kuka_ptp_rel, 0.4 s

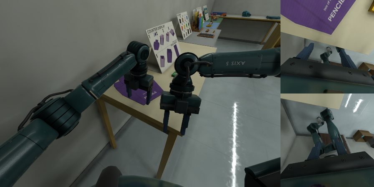R joints 107 55 -107 122 -58 84 -95, 298 -175 951, -39 17 -91, -38 -92 -1, 46. L joints 74 -13 -58 59 56 -110 19, 491 -97 935, -1 0 -100, -67 -74 0, 86. Torso joints 349. Base. Camera 112 -19 1287, 75 -17 -64, -22 -98 0

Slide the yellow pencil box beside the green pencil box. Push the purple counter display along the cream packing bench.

SET_base({forward -2.0, left -64.8, turn_left 6.37})
